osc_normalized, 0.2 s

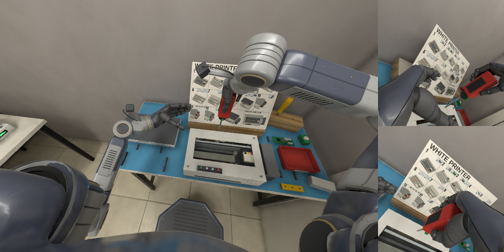R 460 -68 1109, 0 0 -100, 100 -3 0, 36, tips 16 20 124, 21 72 125, 4 72 126, -13 70 122, -28 67 109. L 442 75 1042, -6 -100 -6, -100 6 1, 96, tips 15 12 123, 21 -106 124, 4 -106 125, -12 -107 122, -28 -104 102. Base. Camera 107 11 1428, 59 9 -80, 15 -99 0

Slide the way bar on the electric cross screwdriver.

[-0.043, 0.283, -0.006, 0.012, 0.004, 0.036, 0.55, 0.000, 0.000, 0.000, 0.000, 0.000, 0.000, 0.000, 0.000, 0.000, 0.000, 0.000, 0.000, 0.000, 0.000, 0.000, 0.000, 0.002, 0.000, 0.000, 0.000, 0.000, -1.00, 0.000, 0.000, 0.000, 0.000, 0.000, 0.000, 0.000, 0.000, 0.000, 0.000, 0.000, 0.000, 0.000, 0.000, 0.000, 0.000, 0.000, 0.000]
